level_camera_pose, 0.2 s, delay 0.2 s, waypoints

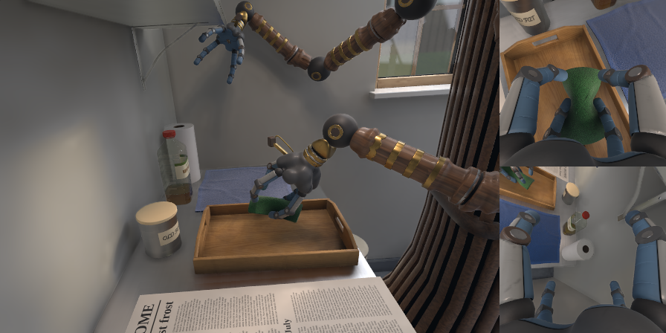R -132 29 1198, -42 66 -62, -83 -1 55, 195, tips 0 -110 179, 109 0 179, 0 109 179, -109 0 179. L 37 404 720, -60 76 24, -25 -46 85, 77, tips 0 52 179, 52 0 178, 2 -44 183, -44 3 183. Camera 504, -2 38 92, 100 6 0
R467507549458566438417499555195t500500500i500500500m500500500r500500500 L509601430440576524475454585077t500500500i500500500m500500500r500500500

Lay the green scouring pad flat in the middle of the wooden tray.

R467507549458566438417498556195 L506608420438576516466455582076m500501500r501500500
